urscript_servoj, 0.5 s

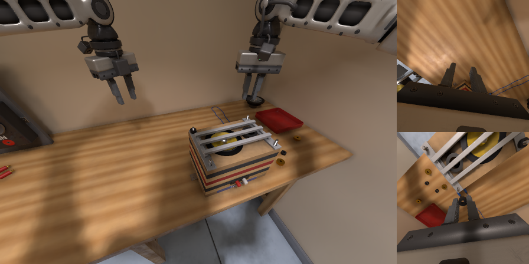R joints 115 27 -102 70 -69 97 45, 524 -164 1122, 1 1 -100, 6 100 1, 19. L joints 120 35 -112 73 114 -94 91, 520 229 1115, 0 0 -100, 83 -56 0, 34. Torso joints 421. Base. Head 0 40. Camera 125 -1 1304, 77 0 -64, 0 -100 0
servoj([2.0119, 0.4784, -1.7877, 1.2295, -1.1985, 1.6856, 0.7892]) # right
rq_move(212) # right
servoj([2.1002, 0.6065, -1.9553, 1.2798, 1.9983, -1.6360, 1.5802]) # left
rq_move(176) # left
set_torso([0.421])
set_base([0.000, 0.000, 0.0000])
set_head([-0.0017, 0.6996])

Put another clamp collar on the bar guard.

servoj([1.9828, 0.5359, -1.8018, 1.3032, -1.2240, 1.6450, 0.7971]) # right
rq_move(255) # right
